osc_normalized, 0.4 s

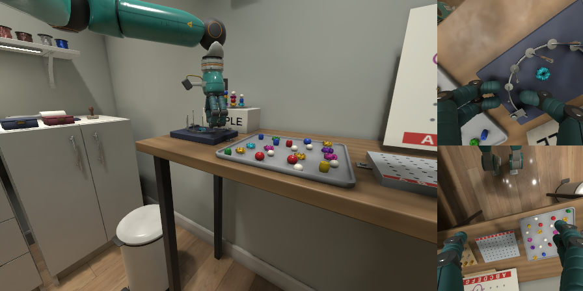R 370 41 1045, 0 0 -100, 0 100 0, 126, tips 0 -75 146, 12 74 147, -12 74 147. L 480 414 842, 1 0 -100, 45 89 1, 24, tips 0 21 129, 12 -20 131, -12 -20 130. Base. Camera 157 66 923, 67 68 -28, 71 -70 0

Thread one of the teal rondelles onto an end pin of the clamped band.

[0.000, 0.000, 0.000, 0.000, 0.000, 0.000, -1.00, 0.000, 0.000, 0.000, 0.000, 0.000, 0.000, 0.000, 0.000, 0.000, 0.001, 0.146, 0.218, 0.040, -0.044, 0.748, 0.62, 0.000, 0.000, 0.000, 0.000, 0.000, 0.000, 0.000, 0.000, 0.000, 0.000, 0.000, 0.000]
